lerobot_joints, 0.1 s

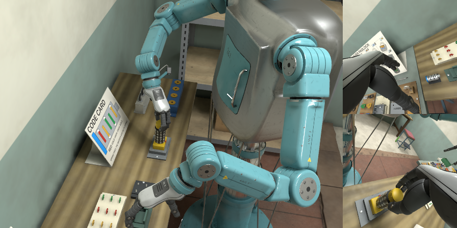R joints 53 40 -80 107 80 -54 -43, 332 -73 927, 1 -1 -100, -18 98 -1, 39, tips 15 20 125, 21 73 125, 3 74 126. L joints 12 37 9 112 37 -84 6, 457 396 1029, 0 0 -100, -100 0 0, 96, tips 15 12 123, 21 -106 124, 4 -106 125. Torso joints 431. Base. Camera 589 965 1833, -21 -75 -63, -97 24 5
{"right_j1.pos": 52.5, "right_j2.pos": 39.9, "right_j3.pos": -80.2, "right_j4.pos": 106.7, "right_j5.pos": 79.9, "right_j6.pos": -53.9, "right_j7.pos": -43.3, "right_grip.pos": 41, "right_thumb_x.pos": 15.4, "right_thumb_y.pos": 19.6, "right_thumb_z.pos": 124.7, "right_index_x.pos": 21.2, "right_index_y.pos": 73.4, "right_index_z.pos": 125.3, "right_middle_x.pos": 3.4, "right_middle_y.pos": 74.3, "right_middle_z.pos": 125.8, "left_j1.pos": 11.6, "left_j2.pos": 36.8, "left_j3.pos": 8.6, "left_j4.pos": 111.6, "left_j5.pos": 36.6, "left_j6.pos": -84.3, "left_j7.pos": 6.3, "left_grip.pos": 100, "left_thumb_x.pos": 15.2, "left_thumb_y.pos": 11.9, "left_thumb_z.pos": 123.1, "left_index_x.pos": 21.2, "left_index_y.pos": -105.6, "left_index_z.pos": 124.3, "left_middle_x.pos": 4.1, "left_middle_y.pos": -106.2, "left_middle_z.pos": 125.3, "t1.pos": 430.9, "forward.pos": 0.0, "left.pos": 0.0, "turn_left.pos": 0.0}

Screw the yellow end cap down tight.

{"right_j1.pos": 57.2, "right_j2.pos": 32.8, "right_j3.pos": -81.7, "right_j4.pos": 95.7, "right_j5.pos": 94.5, "right_j6.pos": -67.5, "right_j7.pos": -72.9, "right_grip.pos": 41, "right_thumb_x.pos": 15.3, "right_thumb_y.pos": 19.8, "right_thumb_z.pos": 124.7, "right_index_x.pos": 21.2, "right_index_y.pos": 73.5, "right_index_z.pos": 125.3, "right_middle_x.pos": 3.4, "right_middle_y.pos": 74.4, "right_middle_z.pos": 125.8, "left_j1.pos": 11.6, "left_j2.pos": 36.9, "left_j3.pos": 8.7, "left_j4.pos": 111.6, "left_j5.pos": 36.7, "left_j6.pos": -84.3, "left_j7.pos": 6.3, "left_grip.pos": 100, "left_thumb_x.pos": 15.1, "left_thumb_y.pos": 11.9, "left_thumb_z.pos": 123.1, "left_index_x.pos": 21.2, "left_index_y.pos": -105.6, "left_index_z.pos": 124.3, "left_middle_x.pos": 4.1, "left_middle_y.pos": -106.1, "left_middle_z.pos": 125.3, "t1.pos": 430.9, "forward.pos": -0.2, "left.pos": -0.1, "turn_left.pos": 0.0}
